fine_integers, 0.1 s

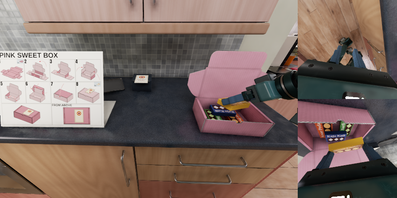R 385 -382 131, 66 15 -73, -13 99 9, 90. L 265 309 133, -1 0 -100, 64 -77 0, 36. Base. Camera 117 -16 355, 82 -16 -55, -19 -98 0
38540,-38169,13107,-1105,23956,1707,8969,26451,30855,13294,-29526,-10693,86,3566,0,0,0

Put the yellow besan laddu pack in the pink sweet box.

38474,-38271,13098,-1099,23947,1718,8683,26390,30760,13353,-29520,-10691,70,3566,-317,-1175,-123
